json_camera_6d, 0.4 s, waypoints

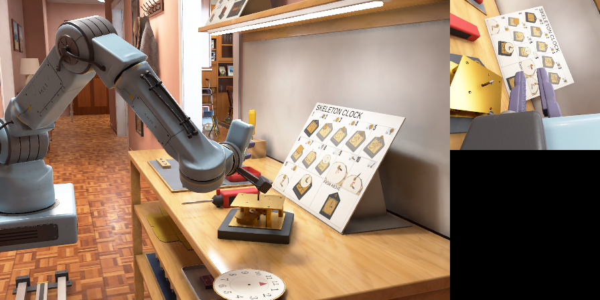R 47 7 1022, 46 -11 88, 30 -91 -28, 16. Base. Camera 387, 0 -98 -19
{"arm": {"position": [0.047, 0.007, 1.022], "rotation": [-0.833, -0.394, 0.389, 0.302, -0.912, -0.278], "gripper": 0.016}, "base": [0.000, 0.000, 0.000]}

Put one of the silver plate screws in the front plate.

{"arm": {"position": [0.022, 0.001, 1.092], "rotation": [-0.533, -0.729, 0.429, 0.596, -0.683, -0.422], "gripper": 0.016}, "base": [0.000, 0.000, 0.000]}
